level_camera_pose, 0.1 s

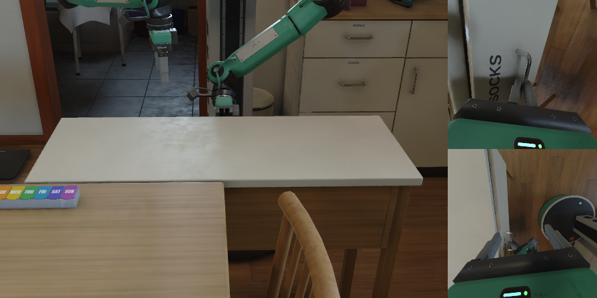R -166 484 1331, 1 100 1, -23 0 97, 96. L 6 682 1286, 3 71 -70, -3 70 71, 10. Base. Camera 1377, 0 48 88, 100 -1 0
R459621583501600501477500597096 L502670571503571430497570571010 B500500500

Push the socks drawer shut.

R459621583500600501477500597096 L502670567503570429496571570000
